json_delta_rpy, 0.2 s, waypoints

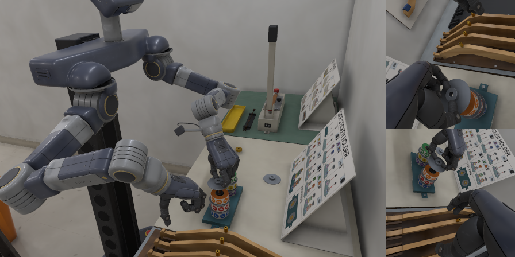R 396 -363 182, 0 0 -100, 60 80 0, 65, tips 15 7 125, 24 87 125, 6 87 125, -10 40 66, -21 39 60. L 438 -160 135, 0 0 -100, -72 70 0, 9, tips 17 -29 107, 18 -63 108, 6 -44 65, -10 -42 58, -21 -41 53. Base. Camera 637 -874 697, -32 83 -45, 94 34 -5

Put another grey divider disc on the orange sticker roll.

{"right": {"position": {"x": 0.1, "y": 0.2, "z": 0.0}, "thumb": {"thumb_x": 0.0, "thumb_y": -0.2, "thumb_z": 0.0}, "index": {"index_x": 0.0, "index_y": -0.4, "index_z": 0.0}, "middle": {"middle_x": 0.0, "middle_y": 0.2, "middle_z": 0.0}, "ring": {"ring_x": 0.0, "ring_y": 0.0, "ring_z": -0.5}, "little": {"little_x": 0.2, "little_y": -0.1, "little_z": 0.1}}, "left": {"position": {"x": 1.0, "y": 3.2, "z": -7.1}, "rotation": {"roll": -0.5, "pitch": 0.0, "yaw": 0.0}, "grip": 0.07, "thumb": {"thumb_x": -0.1, "thumb_y": -1.2, "thumb_z": -1.0}, "index": {"index_x": 0.7, "index_y": 4.1, "index_z": -1.9}, "middle": {"middle_x": 0.0, "middle_y": 0.0, "middle_z": 0.7}, "ring": {"ring_x": -0.1, "ring_y": 0.0, "ring_z": 0.0}, "little": {"little_x": 0.3, "little_y": 0.4, "little_z": 0.7}}, "base": {"forward": -0.2, "left": 0.2, "turn_left": 0.0}}
